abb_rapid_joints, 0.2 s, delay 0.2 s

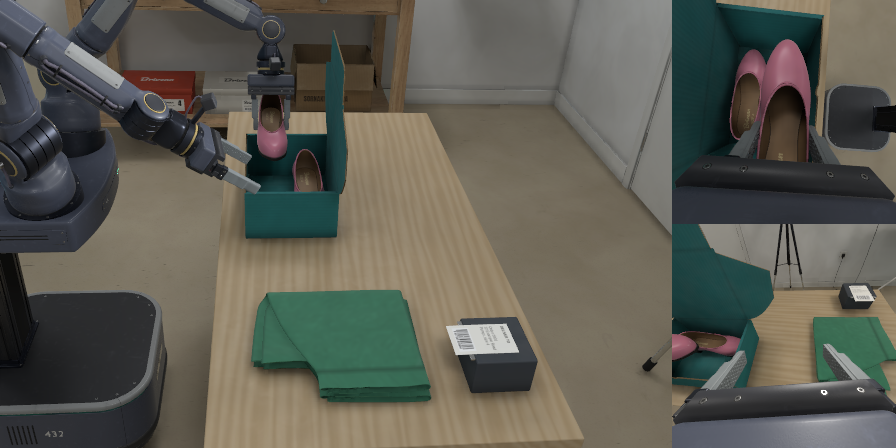R joints 34 3 16 121 79 9 70, 504 -311 256, 81 12 -57, 14 -99 0, 110. L joints -22 44 -20 76 18 63 89, 556 66 178, 0 -38 -93, -100 0 0, 63. Torso joints 410. Base. Camera 521 -1537 926, 11 83 -54, 99 -10 5
T_ROB_R: MoveAbsJ [33.7,2.8,16.2,121.4,78.5,9.0,69.9], vmax, fine, tool0;
T_ROB_R: g_MoveTo 110.0;
T_ROB_L: MoveAbsJ [-22.2,44.1,-19.9,75.7,17.8,63.0,89.3], vmax, fine, tool0;
T_ROB_L: g_MoveTo 62.9;
Set_torso [409.7];
Set_base [0.0,0.0,0.0];

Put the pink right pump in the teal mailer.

T_ROB_R: MoveAbsJ [33.7,2.7,16.2,121.4,78.6,9.0,69.8], vmax, fine, tool0;
T_ROB_L: MoveAbsJ [-27.7,48.0,-18.9,72.9,18.5,61.5,95.7], vmax, fine, tool0;
T_ROB_L: g_MoveTo 54.0;
Set_base [0.0,0.1,0.0];
